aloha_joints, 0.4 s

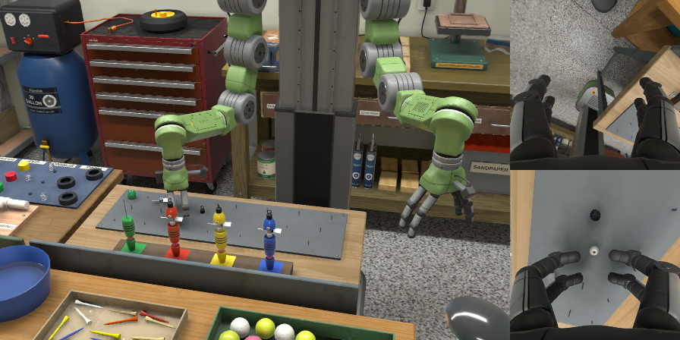R joints 19 -3 10 97 132 132 88, 418 -314 15, 0 0 -100, 91 42 0, 36, tips 18 -26 131, 18 26 131, -18 26 130, -18 -26 130. L joints 20 5 63 40 127 138 -130, 538 366 162, 0 0 -100, 53 -85 -1, 126, tips 18 74 147, 18 -74 147, -18 -74 147, -18 74 147. Torso joints 825. Base. Camera 1589 222 871, -84 -22 -50, -24 97 -2
[0.350, 0.088, 1.093, 0.698, 2.225, 2.402, -2.273, 1.00, 0.018, 0.074, 0.147, 0.018, -0.074, 0.147, -0.018, -0.074, 0.147, -0.018, 0.074, 0.147, 0.335, -0.049, 0.182, 1.693, 2.303, 2.297, 1.539, 0.29, 0.018, -0.026, 0.131, 0.018, 0.026, 0.131, -0.018, 0.026, 0.130, -0.018, -0.026, 0.130, 0.825, 0.000, 0.000, 0.000]

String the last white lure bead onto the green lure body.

[0.350, 0.088, 1.094, 0.698, 2.225, 2.402, -2.273, 1.00, 0.018, 0.074, 0.147, 0.018, -0.074, 0.147, -0.018, -0.074, 0.147, -0.018, 0.074, 0.147, 0.337, -0.050, 0.178, 1.692, 2.309, 2.288, 1.541, 0.29, 0.018, -0.026, 0.130, 0.018, 0.027, 0.131, -0.018, 0.026, 0.130, -0.018, -0.025, 0.131, 0.825, 0.000, 0.000, 0.000]
